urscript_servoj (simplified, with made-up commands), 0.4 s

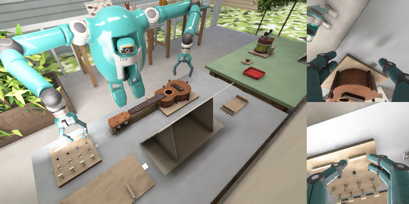R joints 56 91 -69 101 87 -52 -55, 442 -455 34, 21 3 -98, 14 99 6, 44, tips 0 -31 146, 12 30 146, -12 30 146. L joints 58 99 -72 134 -102 47 94, 333 306 60, 18 -21 -96, 76 64 0, 89, tips 0 54 145, 12 -53 147, -12 -53 147. Torso joints 477. Base. Camera 1004 -347 646, -63 37 -68, 54 84 -3
right: servoj([0.9835, 1.5939, -1.2072, 1.7672, 1.5134, -0.9131, -0.9618])
right: rq_move(166)
right: set_thumb([0.000, -0.031, 0.146])
right: set_index([0.012, 0.030, 0.146])
right: set_middle([-0.012, 0.030, 0.146])
left: servoj([1.0068, 1.7201, -1.2579, 2.3392, -1.7819, 0.8268, 1.6472])
left: rq_move(74)
left: set_thumb([0.000, 0.054, 0.145])
left: set_index([0.012, -0.053, 0.147])
left: set_middle([-0.012, -0.053, 0.147])
set_torso([0.477])
set_base([0.000, 0.000, 0.0000])

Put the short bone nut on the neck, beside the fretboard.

right: servoj([0.9757, 1.5820, -1.2111, 1.7571, 1.5079, -0.9065, -0.9627])
right: rq_move(170)
right: set_thumb([0.000, -0.029, 0.146])
right: set_index([0.012, 0.028, 0.146])
right: set_middle([-0.012, 0.028, 0.147])
left: servoj([1.0050, 1.7160, -1.2603, 2.3359, -1.7819, 0.8278, 1.6459])
